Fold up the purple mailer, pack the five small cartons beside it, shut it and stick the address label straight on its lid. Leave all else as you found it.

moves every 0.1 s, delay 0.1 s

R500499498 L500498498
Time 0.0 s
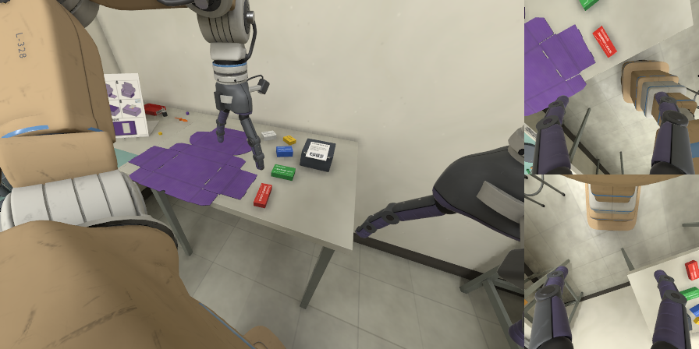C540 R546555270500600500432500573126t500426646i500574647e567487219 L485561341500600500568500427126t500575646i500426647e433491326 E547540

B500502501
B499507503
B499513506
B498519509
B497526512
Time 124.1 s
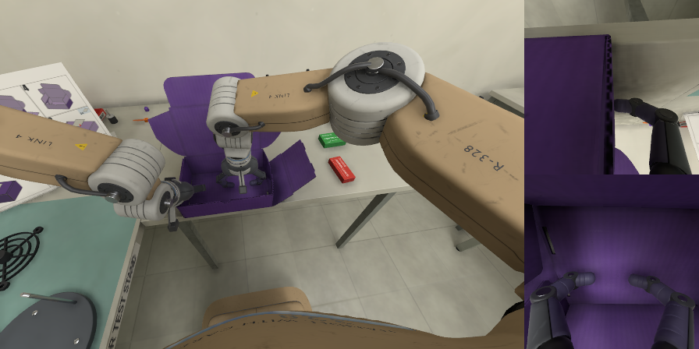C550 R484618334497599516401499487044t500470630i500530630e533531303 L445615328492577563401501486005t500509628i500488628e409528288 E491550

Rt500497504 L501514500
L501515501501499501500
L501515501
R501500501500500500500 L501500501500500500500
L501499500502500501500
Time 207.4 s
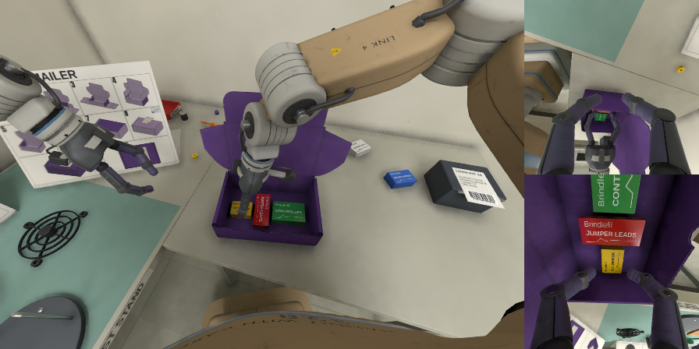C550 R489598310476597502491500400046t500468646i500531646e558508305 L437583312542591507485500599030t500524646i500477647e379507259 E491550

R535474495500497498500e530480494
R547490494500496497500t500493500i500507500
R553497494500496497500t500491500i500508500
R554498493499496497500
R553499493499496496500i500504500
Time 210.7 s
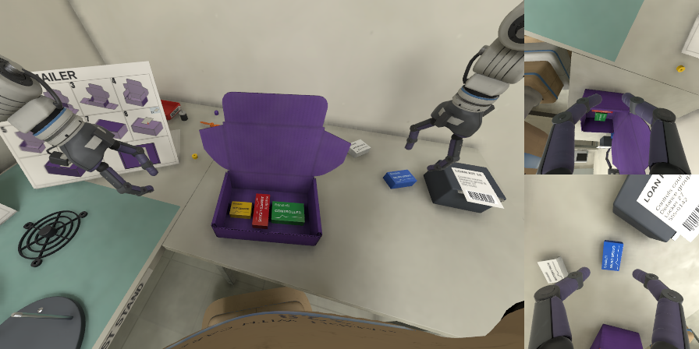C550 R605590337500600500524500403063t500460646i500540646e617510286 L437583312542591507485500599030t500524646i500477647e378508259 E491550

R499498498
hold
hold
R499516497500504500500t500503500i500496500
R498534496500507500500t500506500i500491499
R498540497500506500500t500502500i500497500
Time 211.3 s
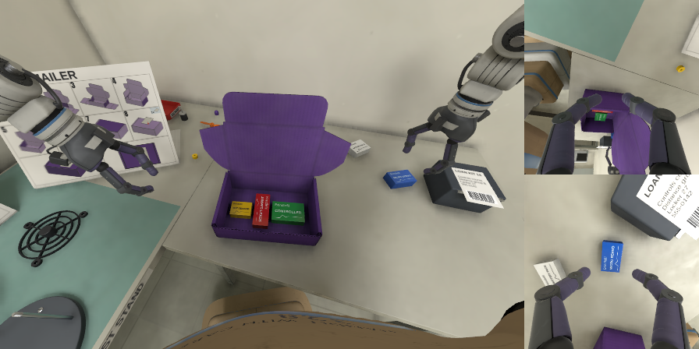C550 R604595337500600500520500402060t500461646i500538646e618511286 L437583312542591507485500599030t500524646i500477647e378508259 E491550

R499537498t500499500i500502500
R499529498
R499521498
R500510499
R500503499
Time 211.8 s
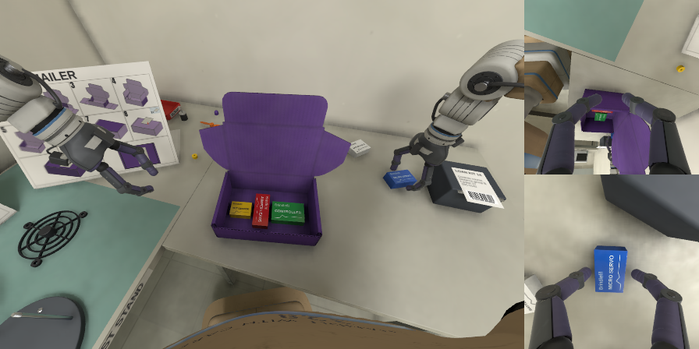C550 R604612336500600500517500401060t500462646i500538646e619521289 L437583312542591507485500599030t500524646i500477647e378508259 E491550

hold
R499498498t500506500i500494500
Rt500512500i500488500
Rt500512500
Rt500511500i500489500
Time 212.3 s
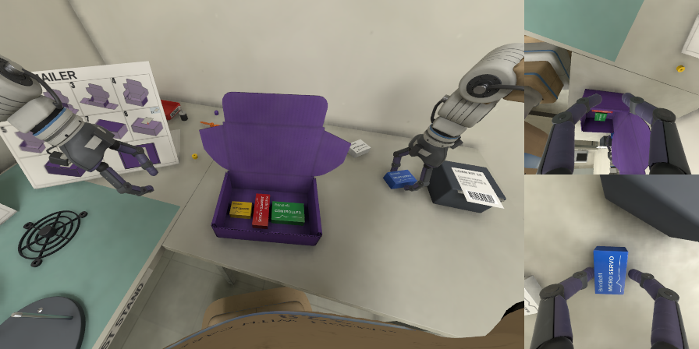C550 R604612336500600500517500401042t500471646i500530646e620521289 L437583312542591507485500599030t500524646i500477647e378508259 E491550

Rt500501499i500497499
Rt500506498i500488497
Rt500512496i500479493
Rt500514496i500479494
R500495499t500517495i500478493
R500480499
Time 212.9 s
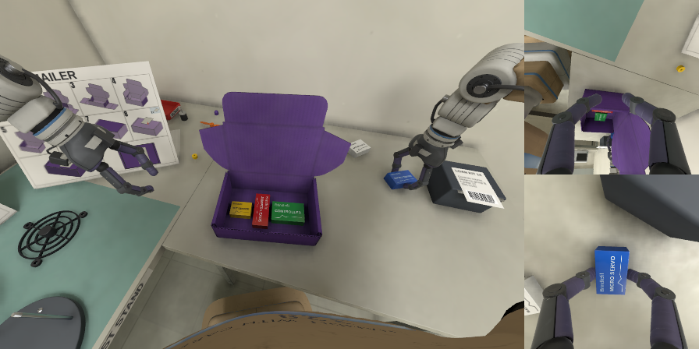C550 R604612336500600500517500401039t500471646i500527646e620521288 L437583312542591507485500599030t500524646i500477647e378508259 E491550

R499463499
R499455498
R499457499
R499474499
R499490499
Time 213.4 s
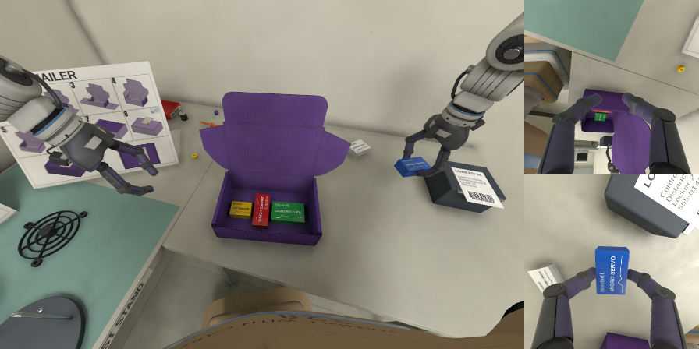C550 R604594337500600501516501401039t500472646i500527646e619513286 L437583312542591507485500599030t500524646i500477647e378508259 E491550

hold
hold
R481491489500501500500
R463485478500502500500e497488496
R455488471500503500500e496486496
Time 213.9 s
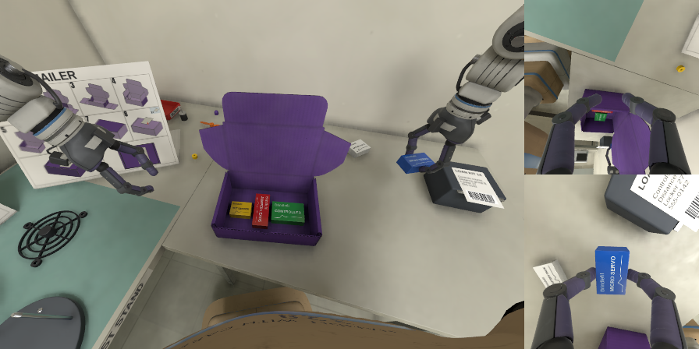C550 R599591333500600500516500401039t500472646i500527646e619511284 L437583312542591507485500599030t500524646i500477647e378508259 E491550

R455494468499503500500e494486498
R455497466499504501500e492488501
R456498466499504501500e490491504
R455498466499503501500e487491507
R455498466499503501500e482490511
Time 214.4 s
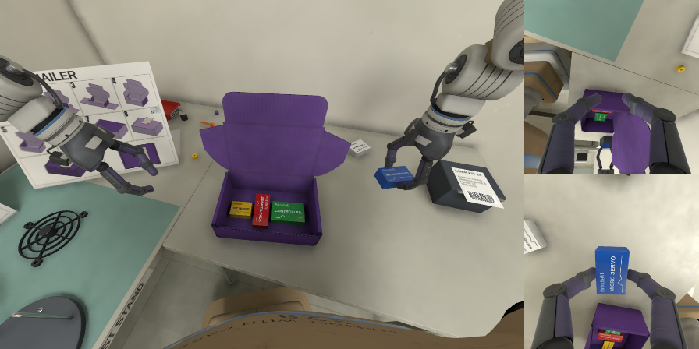C550 R575589317501600501509500400039t500472646i500527646e615504285 L437583312542591507485500599030t500524646i500477647e378507259 E491550

R454498468499504501500e476488513
R452498470499504501500
R450498482499503501500
R446499493499503501500
R445500501500504501500
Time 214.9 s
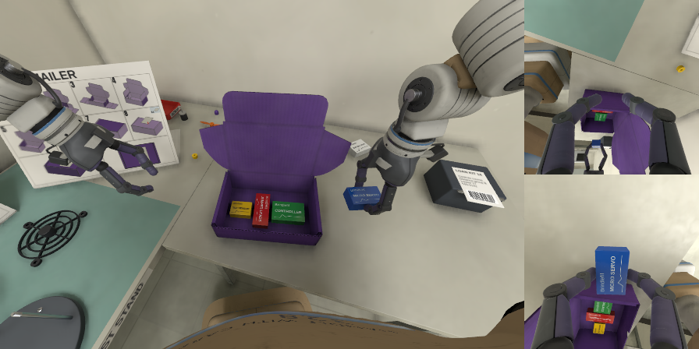C550 R550588304501600500503500400039t500472646i500527646e596498294 L437583312542591507485500599030t500524646i500477647e378507259 E491550

R445500504500504501500
R444500505500503501500
R445500505500503501500
R445500505500504501500
R445500505500504501500
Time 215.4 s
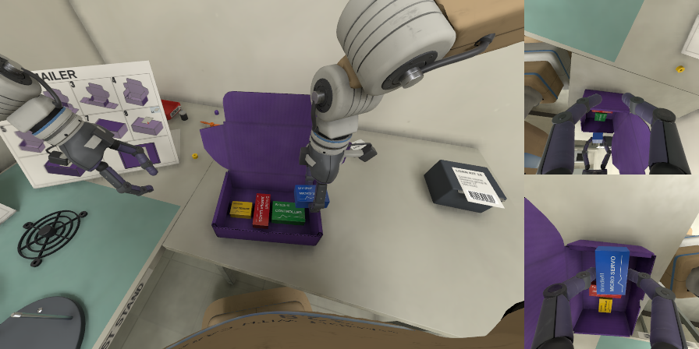C550 R521589307501600500497500400039t500472646i500527646e567498301 L437583312542591507485500599030t500524646i500477647e379507259 E491550

R446502505501504501500
R450506505501503502500
R466521503
R484536502501501501500
R496536500e489521507
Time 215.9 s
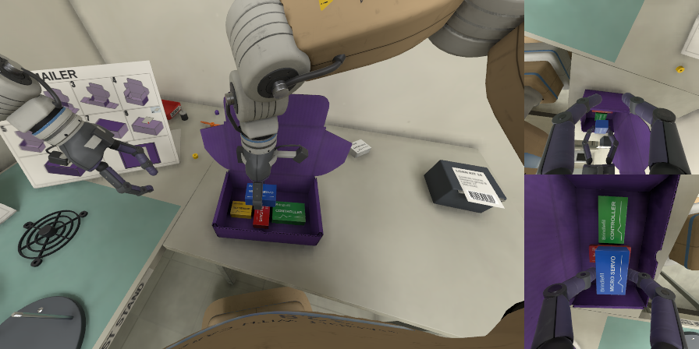C550 R497596309501600499491499400039t500472646i500527646e546507301 L437583312542591507485500599030t500524646i500477647e379507259 E491550

R500528499t500512497i500483496
R501514499t500504499i500494499
Rt500499500i500501500
Rt500497500i500503500
Rt500496500i500504500
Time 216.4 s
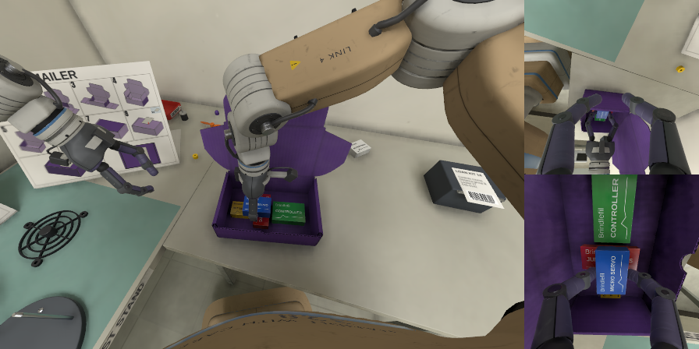C550 R496606310501600500491500400042t500470646i500529646e545511302 L437583312542591507485500599030t500524646i500477647e379508259 E491550

hold
hold
Rt500498500
Ri500501500
hold
Ri500501500
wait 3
R502499499
R503499499
